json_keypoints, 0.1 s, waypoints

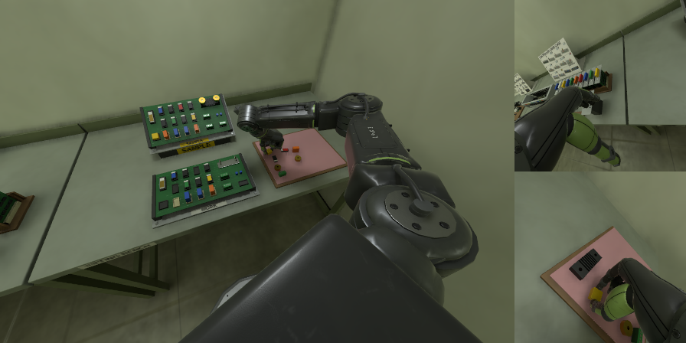R 478 -401 20, -1 1 -100, -5 -100 -1, 8, tips 15 29 124, 16 61 125, 6 43 72, -10 40 64, -21 39 57. L 438 379 263, -1 0 -100, -98 -20 1, 96, tips 15 12 123, 21 -106 124, 4 -106 125, -13 -107 122, -28 -104 102. Base. Head -36 51. Camera 84 -45 523, 51 -38 -77, -59 -80 0
{"right": {"points": [478.9, -402.3, 139.8, 478.8, -386.7, 20.0, 477.5, -415.0, 19.7], "thumb": [15.4, 29.0, 124.1], "index": [15.9, 61.3, 124.9], "middle": [6.3, 43.4, 72.0], "ring": [-10.0, 40.0, 63.5], "little": [-21.0, 39.0, 57.4]}, "left": {"points": [438.4, 379.7, 382.6, 380.8, 367.6, 263.0, 494.5, 390.7, 262.2], "thumb": [15.0, 12.0, 123.1], "index": [21.1, -105.6, 124.2], "middle": [4.0, -106.2, 125.3], "ring": [-12.5, -106.9, 121.5], "little": [-28.1, -104.4, 102.2]}, "base": [0.0, 0.0, 0.000], "head": [-0.637, 0.884]}

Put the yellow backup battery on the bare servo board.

{"right": {"points": [479.5, -375.7, 185.9, 479.3, -364.1, 66.0, 478.4, -384.1, 65.7], "thumb": [15.9, 41.0, 121.1], "index": [17.3, 51.8, 121.7], "middle": [6.4, 43.5, 68.1], "ring": [-10.1, 40.0, 61.4], "little": [-20.1, 39.0, 55.3]}, "left": {"points": [437.9, 380.0, 382.7, 380.5, 368.0, 263.0, 494.1, 391.1, 262.3]}, "base": [-0.2, -0.1, 0.000], "head": [-0.625, 0.883]}
